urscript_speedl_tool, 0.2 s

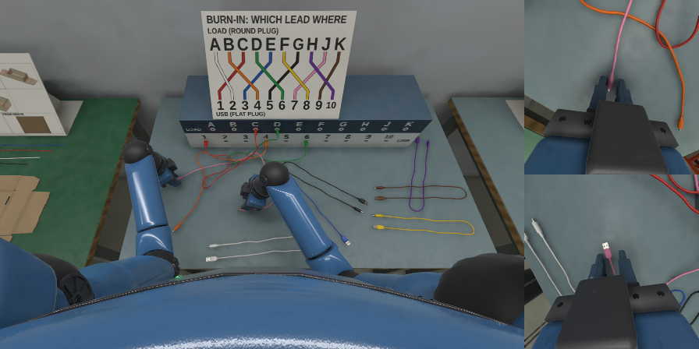R -52 757 299, -37 93 4, 12 0 99, 26. L -315 787 397, 12 98 14, 51 6 -86, 21. Base. Head 0 62. Camera 803, 0 88 47, 100 0 0

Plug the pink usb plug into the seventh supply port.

speedl(in_tool([-0.019, -0.030, 0.074, 0.11, 0.00, -0.39]), a=5) # right
rq_move(184) # right
speedl(in_tool([0.000, 0.000, 0.000, 0.00, 0.00, 0.00]), a=5) # left
rq_move(199) # left
set_base([0.000, 0.000, 0.00])
set_head([0.00, 0.00])
